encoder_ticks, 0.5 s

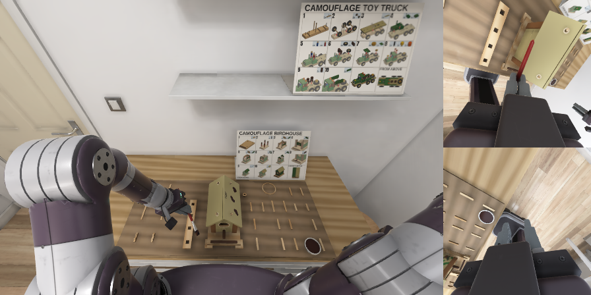R joints 66 20 30 98 0 32 -19, 208 -530 204, 0 0 -100, -74 -68 0, 30. L joints 10 -1 33 129 65 28 -53, 334 138 247, 19 -40 -90, 27 -86 44, 7. Torso joints 789. Base. Camera 23 -1 870, 73 1 -69, 2 -100 0
2804,2274,2384,3167,2047,2416,1833,30,2161,2031,2419,3512,2792,2368,1449,7,789,0,0,2048

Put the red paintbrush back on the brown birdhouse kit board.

2804,2264,2406,3153,2046,2417,1834,30,2452,2358,2372,3371,2676,2430,1652,0,791,0,0,2048
